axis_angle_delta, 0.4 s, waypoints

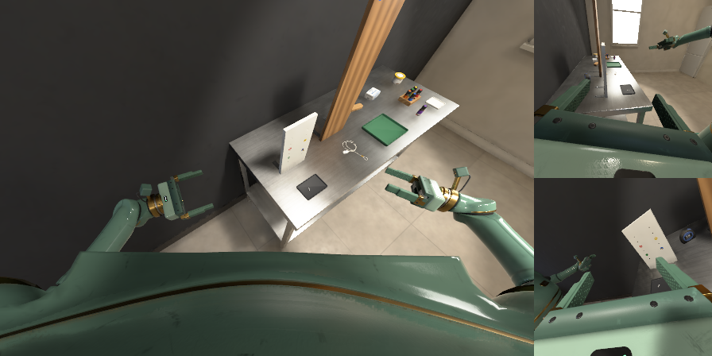R 372 -376 1061, 50 86 -7, 76 -48 -43, 110. L 349 207 1024, 42 -90 -7, -90 -40 -18, 110. Base. Camera 88 1 1542, 51 1 -86, 1 -100 0

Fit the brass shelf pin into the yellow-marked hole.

right position: 0.0 0.0 -5.9
left position: 0.0 0.1 -5.9
base: 0.0 0.0 0.0
